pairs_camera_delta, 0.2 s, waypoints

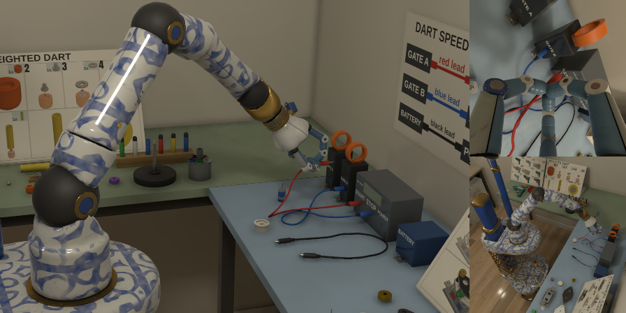R 195 17 1626, 63 63 45, 59 -3 -80, 1, tips 0 -9 133, 5 3 130, -9 6 133. Base. Camera 722, 3 -93 -37

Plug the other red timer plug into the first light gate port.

position x=-4 y=+7 z=+57 rotation rx=+0.3 ry=-0.1 rz=-0.3 grip=-1 thumb thumb_x=+0 thumb_y=+8 thumb_z=-6 index index_x=-7 index_y=-5 index_z=-6 middle middle_x=+12 middle_y=-8 middle_z=-10 | base forward=+0 left=+0 turn_left=+0.0
